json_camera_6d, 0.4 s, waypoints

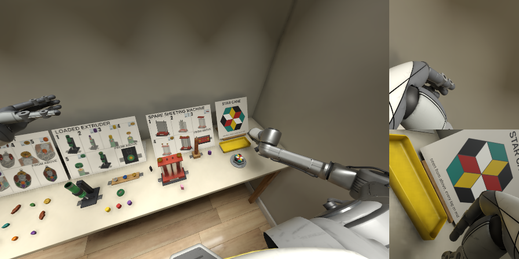R 400 77 861, 43 49 76, -44 -62 65, 8, tips 16 33 134, 16 69 136, 7 47 80, -11 44 71. L -440 -76 401, 72 -46 52, 69 39 -61, 104, tips 9 10 133, 25 -112 135, 7 -113 135, -11 -113 131. Base. Camera 730, 0 -74 -67
{"right": {"position": [0.400, 0.077, 0.861], "rotation": [-0.787, 0.615, 0.050, -0.444, -0.620, 0.647], "gripper": 0.008, "thumb": [0.016, 0.033, 0.134], "index": [0.016, 0.069, 0.136], "middle": [0.007, 0.047, 0.080], "ring": [-0.011, 0.044, 0.071]}, "left": {"position": [-0.440, -0.076, 0.401], "rotation": [-0.078, -0.799, -0.597, 0.686, 0.391, -0.613], "gripper": 0.104, "thumb": [0.009, 0.010, 0.133], "index": [0.025, -0.112, 0.135], "middle": [0.007, -0.113, 0.135], "ring": [-0.011, -0.113, 0.131]}, "base": [0.000, 0.000, 0.000]}

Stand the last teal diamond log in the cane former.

{"right": {"position": [0.535, 0.033, 0.936], "rotation": [-0.684, 0.729, -0.040, -0.605, -0.535, 0.589], "gripper": 0.008, "thumb": [0.016, 0.033, 0.134], "index": [0.016, 0.068, 0.136], "middle": [0.007, 0.047, 0.080], "ring": [-0.011, 0.044, 0.071]}, "left": {"position": [-0.440, -0.076, 0.401], "rotation": [-0.078, -0.798, -0.598, 0.686, 0.392, -0.613], "gripper": 0.104, "thumb": [0.009, 0.010, 0.133], "index": [0.025, -0.112, 0.135], "middle": [0.007, -0.113, 0.135], "ring": [-0.011, -0.113, 0.131]}, "base": [0.000, 0.000, 0.000]}
